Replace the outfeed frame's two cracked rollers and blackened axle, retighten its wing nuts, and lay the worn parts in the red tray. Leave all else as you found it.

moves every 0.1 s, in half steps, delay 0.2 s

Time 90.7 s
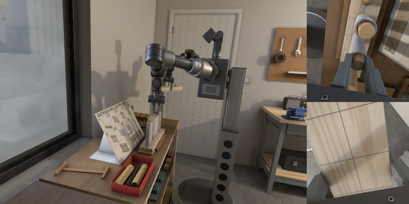C513 R541570704500600500433500574085e592479731 L509591550501600500404501527021e500494497

hold
L502500498500500500515
hold
hold
hold
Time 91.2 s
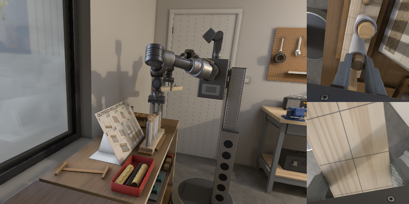C513 R541570704500600500433500574085e592479731 L509591550501600500404501527028e500494497

L500494500
L500482500
L495466509500494500520
L485452524500488500500
L470458548500480500500
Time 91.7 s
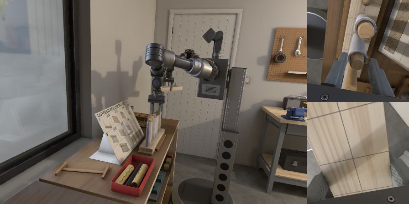C513 R541570704500600500433500574085e592479731 L509589550501600500404501526043e500492497

L452482572500474502500
L440506588498470500500
L435516595500468500500e472506598
L437518592500468500500e477508595
L437518592500468502500e481514593
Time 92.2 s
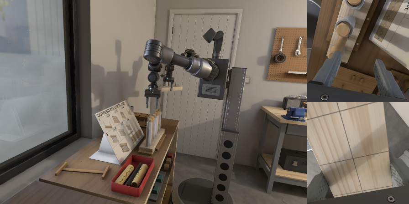C513 R541570704500600500433500574085e592478731 L498584566501600499400501506056e496489514

L439518592500468502500e485520594
L437516594502468502500e492518596
L437516592502470502500e495522595
L435518593500468504500
L433518595500468504500
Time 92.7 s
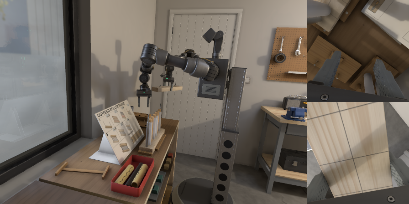C513 R541570704500600500433500574085e592479731 L482588589501600500402501478056e493493538

L435518593500468502500
L438516590500470502500
L444516583500472502500
L450514571500476502500
L466508549500484502500
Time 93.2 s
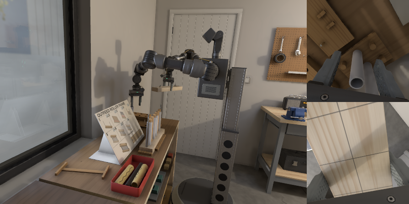C513 R541570704500600500433500574085e592478731 L466593612501600499412500453056e497502566

L479504527500490504500
hold
hold
L498500496
hold
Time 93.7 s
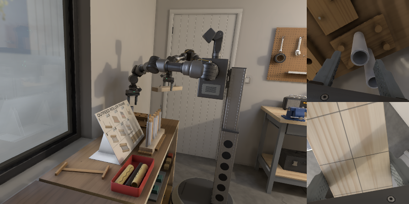C513 R541570705500600500433500574085e592478731 L460595622500600499417500444056e502507578

hold
L502508500
L502516498
L500530498
L498538498
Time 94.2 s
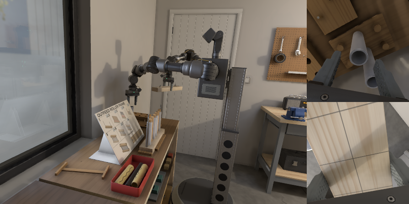C513 R541570705500600500433500574085e592478731 L460596622500600499417499444056e502509578

L500536500
L502524500
L502512500
hold
hold
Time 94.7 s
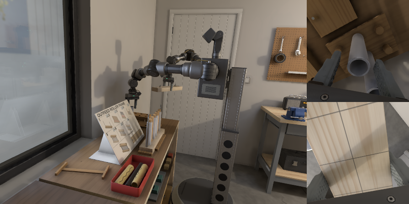C513 R541570705500600500433500574085e592478731 L460603621500600499417499444056e502514580

L500498498
hold
hold
L502500500500500500467
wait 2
L500498498
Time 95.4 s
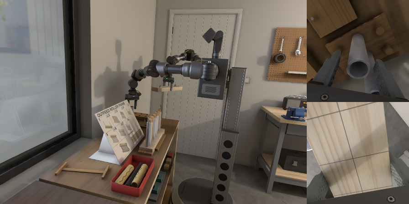C513 R541570704500600500433500574085e592478731 L460604621499600499417499444052e502514580

hold
hold
L500496500
L500486500
L502470498500502500500
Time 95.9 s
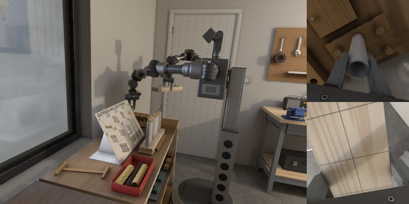C513 R541570704500600500433500574085e592478731 L460604621500600499417499444032e502514580

L503444496500504500500e492450483
L509420491500506498500
L525412473500514498500
L543418453500522500500
L559430434500528500500
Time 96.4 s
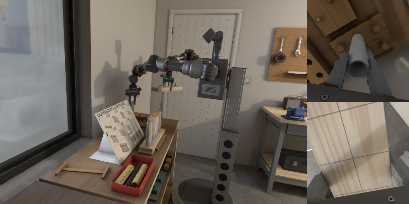C513 R541570705500600500433500574085e592479731 L461589620500600499415500448032e500501574

L567440423502528498500e478434388
L571446421500530498500e488438389
L571446421500530498500
L571448423500530498500
L571448423500530498500e516438415
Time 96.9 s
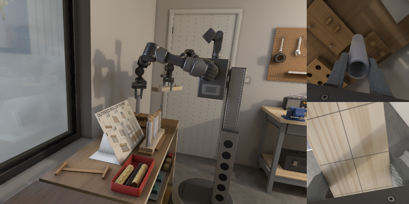C513 R541570704500600500433500574085e592479731 L477574602499600500404499471032e495485546

L569450423498530498500e523434423
L571448421498530498500e525442422
L573446421498530498500e524456416
L571448421500530498500e528462418
L569448423500530498500e532466417
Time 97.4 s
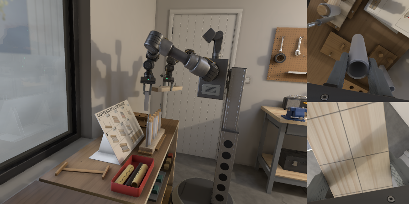C513 R541570704500600500433500574085e592478731 L495561583499600500400499496032e500471525

L569450423500530498500e536468419
L566462428498530498500e535476427
L559480436498528498500e527488438
L537504459498520498500e512502464
L516520482500510498500
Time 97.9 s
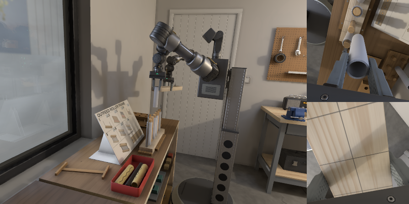C513 R541570704500600500433500574085e592479731 L511551565499600500402499522032e508465506

L503520496500504498500
hold
hold
hold
hold
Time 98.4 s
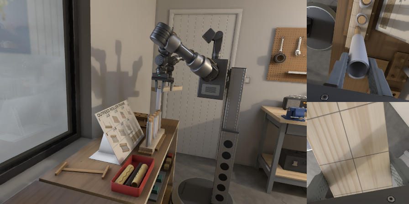C513 R541570705500600500433500574085e592479731 L512554563500600500404500527032e508466504

hold
L500508500
L500518498
L500528498
L502534498
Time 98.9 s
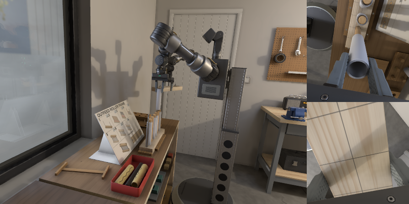C513 R541570704500600500433500574085e592479731 L513555563500600500404500527032e507467504

L502550498
L502568498
L500590500e465560524
L500606500e463570529
L500612500e465580528
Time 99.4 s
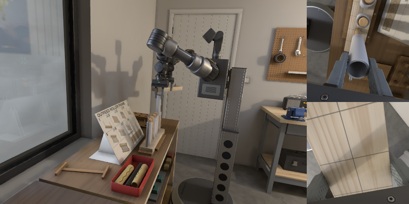C513 R541570704500600500433500574085e592479731 L513570562500600500404500527032e501477508

L502610498e471584524
L502588498
L502566498
L502544498
L502532498
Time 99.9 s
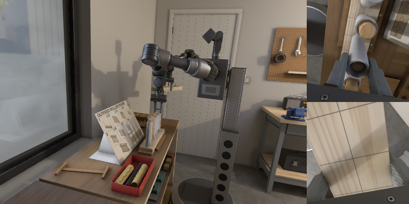C513 R541570704500600500433500574085e592479731 L513594562500600500404500527032e494495513

L500516498
L500506500
hold
hold
hold
L502498498500500500511
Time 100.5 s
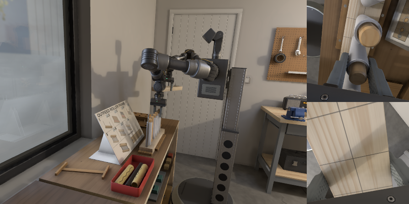C513 R541570704500600500433500574085e592479731 L513599562500600500404500527032e494499513

hold
hold
hold
L500494500
L500482500
L500458500
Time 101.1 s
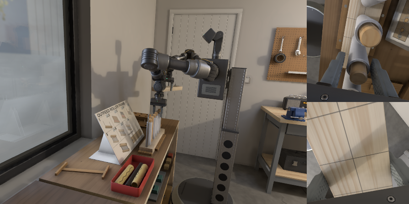C513 R541570704500600500433500574085e592479731 L513598562500600500404500527043e494499513

L500430500
L502410500e520426485
L502404500e526418485
L502416500e524434485
L502442500e519458488
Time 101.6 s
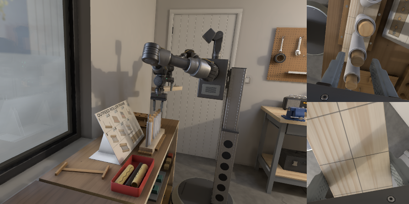C513 R541570704500600500433500574085e592479731 L513584562500600500404500527043e498485510

L500468500
L500488498
hold
hold
hold
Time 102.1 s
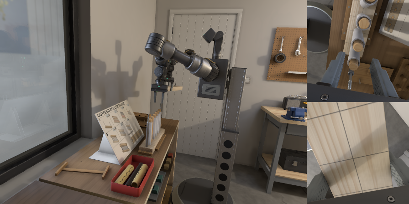C513 R541570704500600500433500574085e592479731 L513573562500600500404500527043e500479508

hold
B500500499
B500500489
B500500471
R504496501 L500498502 B500500454
B500500447
B500500452
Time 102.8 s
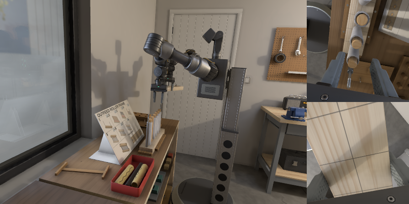C513 R547570708500600501437500578085e602479733 L511573568500600500405500532043e495479518

R502496501 L502498501 B500500466
B500500485
R493494492 L497502490
R493494492
hold
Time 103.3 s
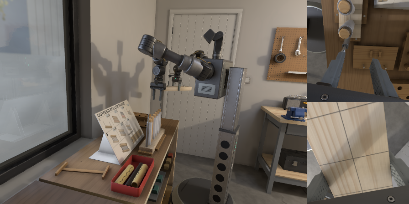C513 R564570718500600500447500585085e618479735 L510573584500600499410500543043e488479532

hold
hold
hold
hold
hold
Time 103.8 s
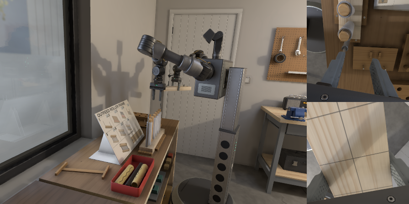C513 R563570718500600500447500585085e617479734 L510573583500600500410500543043e489479532

hold
hold
L492502507500494500513
L477508515500486500500
L458514525500474500500
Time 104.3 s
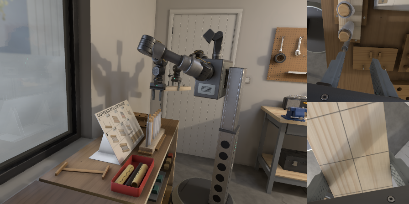C513 R563570718500600500447500585085e617479734 L510573583500600500410500543043e488479532

L442518535500464500500
L435522541500460500500
L434522543501460502500
L436522543501460502500e493516533
L435520541501460502500e495514537
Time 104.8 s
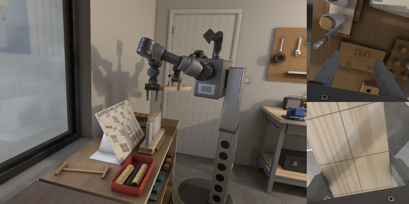C513 R562570717500600500447500585085e617479734 L497577591500600499402501518056e486484537

L435520541501460502500e495516539
L434520543501460502500
L434522543502458501500
L434520543502458501500
L434522543501460502500
